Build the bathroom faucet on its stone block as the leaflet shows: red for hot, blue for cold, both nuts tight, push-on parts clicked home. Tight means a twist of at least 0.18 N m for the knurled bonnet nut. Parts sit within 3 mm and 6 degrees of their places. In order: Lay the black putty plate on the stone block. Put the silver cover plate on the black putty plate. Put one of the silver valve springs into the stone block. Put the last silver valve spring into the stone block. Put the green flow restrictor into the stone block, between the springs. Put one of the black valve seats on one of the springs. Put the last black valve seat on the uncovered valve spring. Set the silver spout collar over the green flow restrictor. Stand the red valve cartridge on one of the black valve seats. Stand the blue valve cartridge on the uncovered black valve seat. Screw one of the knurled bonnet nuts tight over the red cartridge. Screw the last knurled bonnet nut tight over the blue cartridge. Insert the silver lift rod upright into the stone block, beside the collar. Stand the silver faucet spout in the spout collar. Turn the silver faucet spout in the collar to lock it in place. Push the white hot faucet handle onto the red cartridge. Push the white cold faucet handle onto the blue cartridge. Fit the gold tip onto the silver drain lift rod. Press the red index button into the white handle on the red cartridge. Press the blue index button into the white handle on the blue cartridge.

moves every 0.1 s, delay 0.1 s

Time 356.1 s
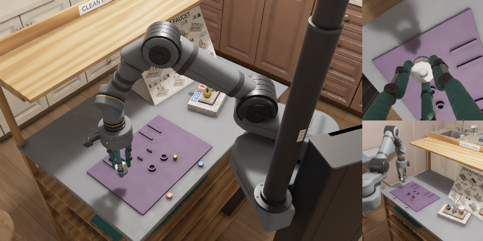C544 R454742449499600500409499541037e490621445

R536486551
R537488551
R537490551
R537492551
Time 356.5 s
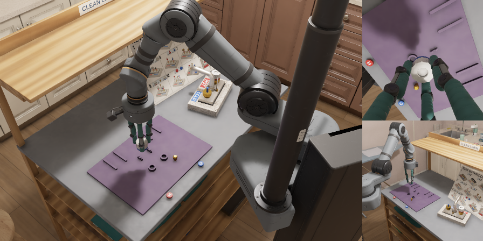C544 R468737468499600500409499541037e499615457

R537493551
R537493551
R536494551
R537495551
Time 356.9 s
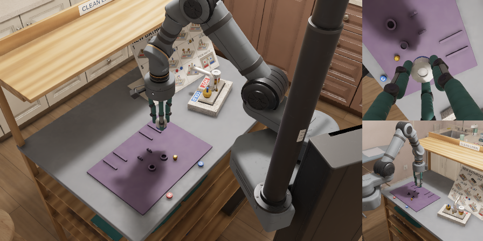C544 R484734490499600500409500541037e512612472

R536496551
R536496551
R537497552
R537498552
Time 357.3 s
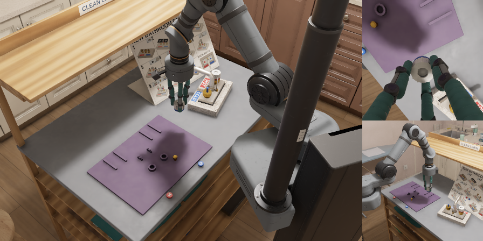C544 R500732513500600499409500541037e524611486

R537499551
R536500551
R535502550
R533503546
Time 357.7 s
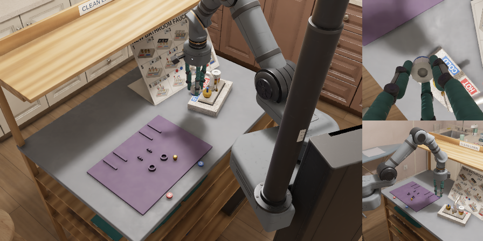C544 R516732535500600499409500541037e537615500

R528504539
R519505527
R511505516
R505504507
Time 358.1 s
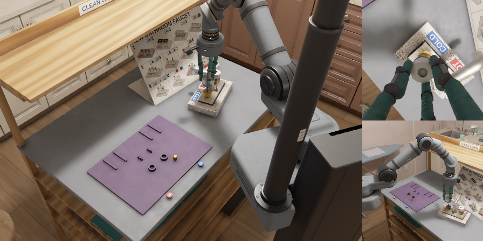C544 R527734550500600499409500541037e546622510

R501501502
R500500500
hold
R500501500
R499506500
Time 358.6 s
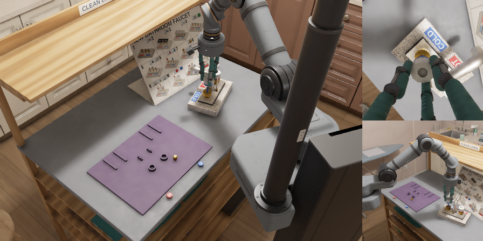C544 R527734551500600500409500541037e546622511

R499511500
R499512500
R500510500
R500509500
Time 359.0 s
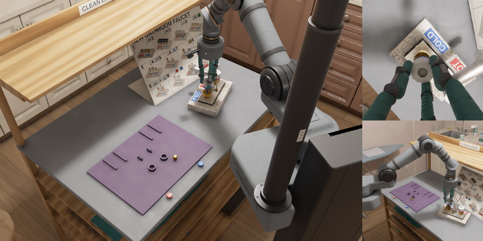C544 R527739551500600500409500541037e545624512

R500508499
R500507500
R500507500
R500507500
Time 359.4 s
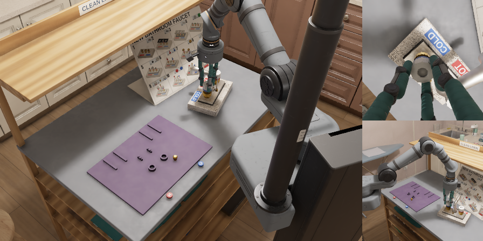C544 R527742551500600500409500541037e545626513

R500506500
R500504500
hold
hold
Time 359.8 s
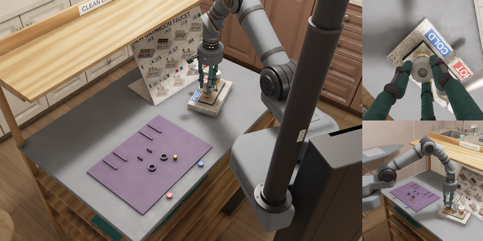C544 R527744551500600500409500541037e544628514

R500503501
R500505501
R500507501
R500509501
R500512501
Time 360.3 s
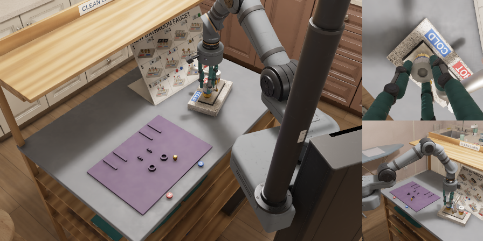C544 R527744551500600500409500541037e544628514

R500514501
R500515501
hold
R500515501
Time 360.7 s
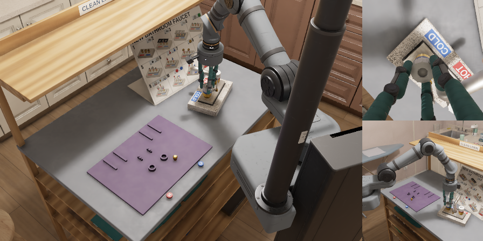C544 R527744550500600500409500541037e544629514

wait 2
R500511501
R500507500
R500504500
R500501500
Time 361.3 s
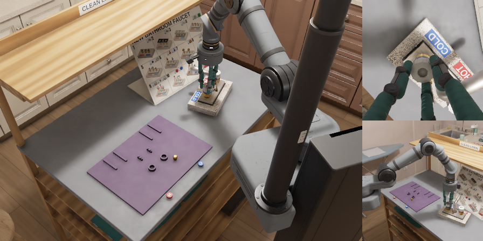C544 R527744550500600500409500541037e544628514

R500499500
R500498500
hold
hold
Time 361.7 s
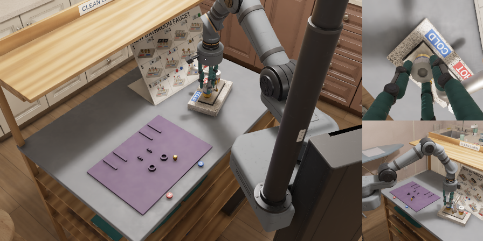C544 R527744550500600500409500541037e544628514

R500498500500500500510
R500498500500500500509
hold
hold
R500497500
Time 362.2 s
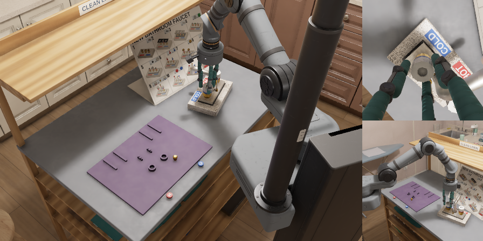C544 R527744550500600500409500541046e545627514

R500489500
R497483492
R492481478
R484486463
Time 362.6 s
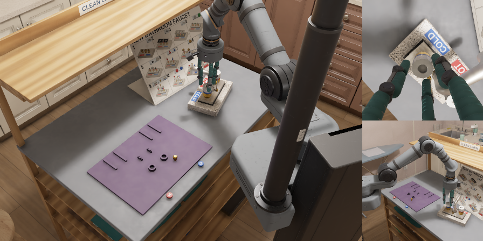C544 R527740549500600500409500541046e545624512

R479493451
R476500444500499500478
R476504443
R476506443
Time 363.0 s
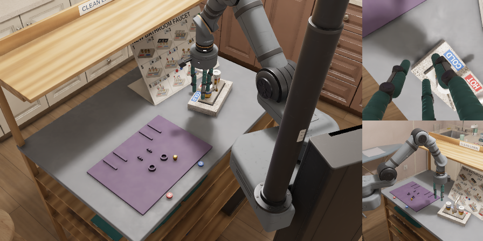C544 R517736527499600501408499540042e535613497

R476508443
R476510443
R477511444
R477513444
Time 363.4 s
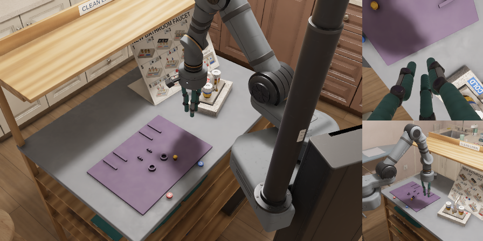C544 R506740502499600501408499540024e522612485

R477516445
R479519450
R482521458
R487520470
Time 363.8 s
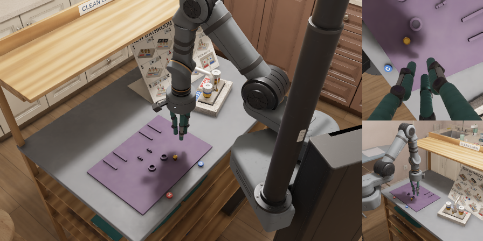C544 R498746482500600500408499540024e510615475

R493517483e487515492
R496511494e496511497
R499504500
R498499501500500500500
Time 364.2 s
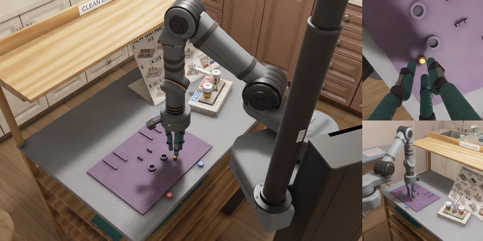C544 R495754473500600500408500540024e502621470

R498499500
hold
hold
R500506501500503500505
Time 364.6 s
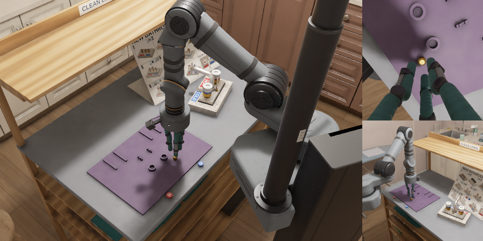C544 R494754473500600500408500540024e502622470

R500512499500505500500
R500518499500507500500
R499520499500508500500
R500516500500506500500
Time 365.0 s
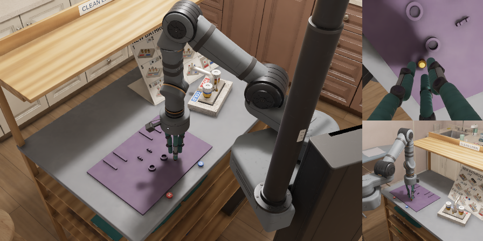C544 R494759472500600500411500546024e500626471

R500511500500504500482
R500506500
hold
R500500500
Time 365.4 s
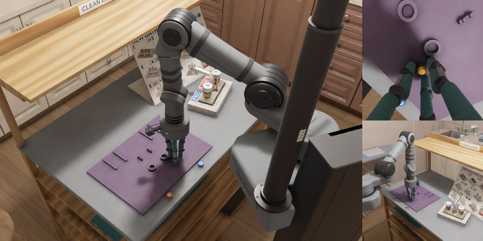C544 R494764472500600500415500552020e497631472

hold
hold
R500492500
R501481501500502500500
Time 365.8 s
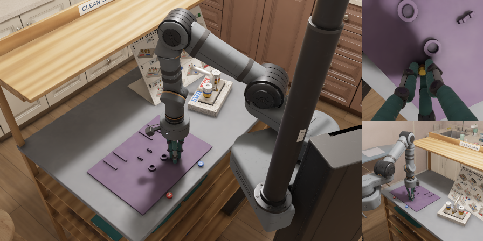C544 R494764472500600500414500552015e497631472

R504468506500506500500
R507459515500509500500
R514456528500512500500
R520458540500514500500
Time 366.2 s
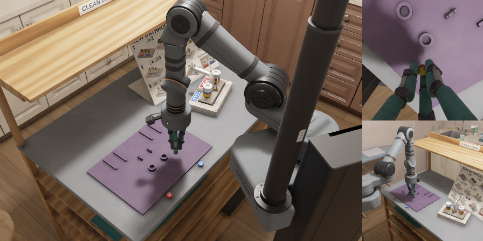C544 R496749477499600500420499560015e510615473

R525465548499515499500
R527472553499515499500
R527477556500515500500
R528481557501515500500
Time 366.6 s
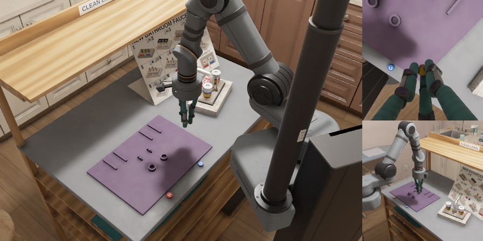C544 R505736495500600499433500574015e525608481

R529485558501515499500
R529488558501515499500
R528490559500514500500
R528492559500514500500
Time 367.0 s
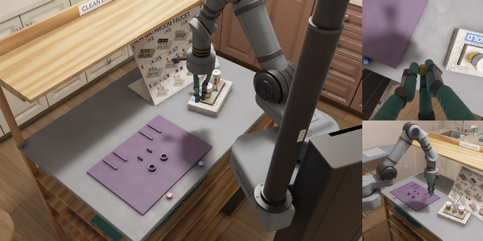C544 R518729519500600500452500587015e539607492

R529495559501515500500
R528497557502514500500
R525500552501513500500
R522503545501511500500
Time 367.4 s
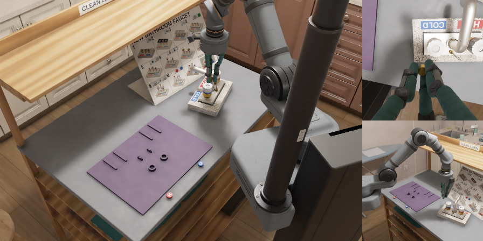C544 R532726547500600499474501596015e551616508

R516506533501508500500
R509506520502505500500
R503504509502503500500
R500501503501501500500
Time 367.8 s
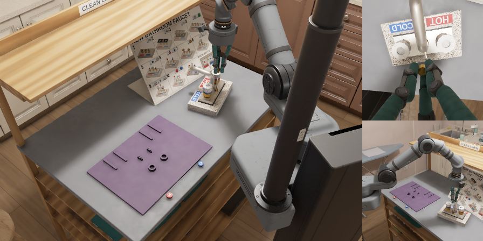C544 R538728559500600499484501599015e554621513

hold
hold
R500508500
R500515501
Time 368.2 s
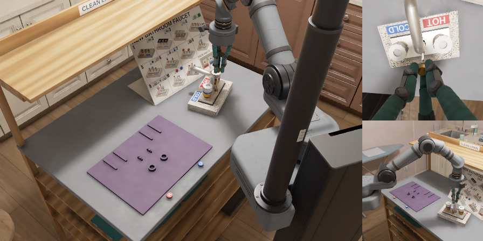C544 R538729560500600500485500599015e554622514

R500518502
R500517502
R500513500
R500509500
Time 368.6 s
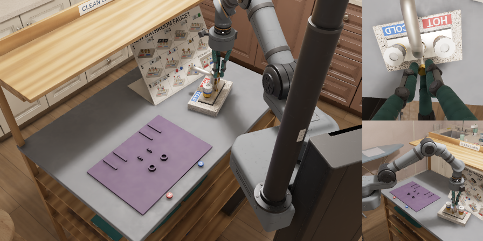C544 R538736561500600500485500599015e553626516

hold
hold
R500502500
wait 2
R500503499
R500504497
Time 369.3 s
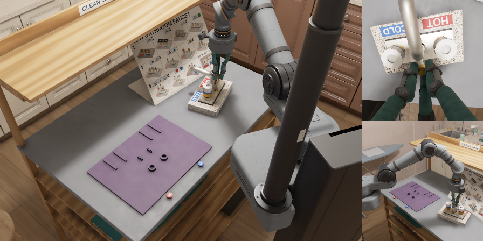C544 R538737561500600500485500599015e553627517

R500507497
R499509499
R499510500
R500512500
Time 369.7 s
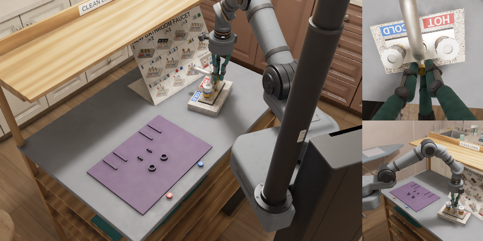C544 R538739560500600501485499599015e553627517

R500513499
hold
hold
R500508498
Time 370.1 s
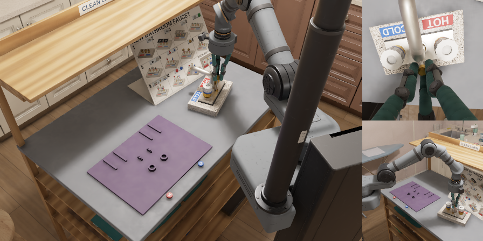C544 R538739560499600502485498599015e553628517

R500504498
R500502499
R500501499
hold
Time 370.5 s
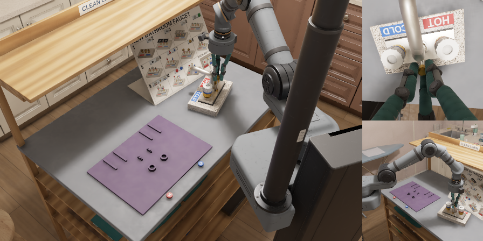C544 R538739560500600500485500599015e553627517

R500501499500500500510
R500501500500500500503
hold
hold
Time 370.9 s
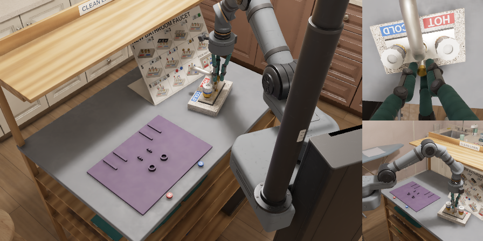C544 R538739560500600500485500599018e553627517

hold
hold
R499500500500500500507
hold
R500500500
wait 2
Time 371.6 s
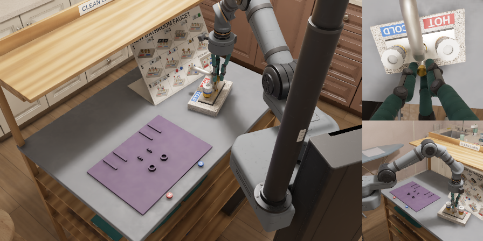C544 R538739560500600500485500599018e553627517

hold
hold
hold
R500495500
